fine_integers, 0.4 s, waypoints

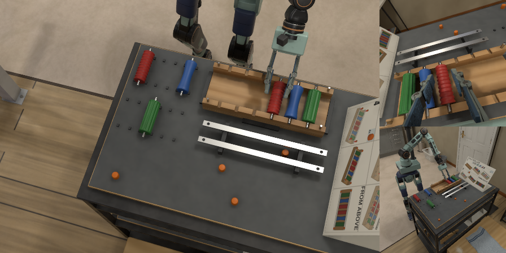R 452 369 118, 71 8 -70, 11 -99 0, 46. Camera 1131 452 1485, -32 -19 -93, -39 92 -6
45172,36941,11809,-28579,-1649,-11958,4592

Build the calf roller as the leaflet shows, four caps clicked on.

46231,24352,13343,-28692,-1706,-11755,4793
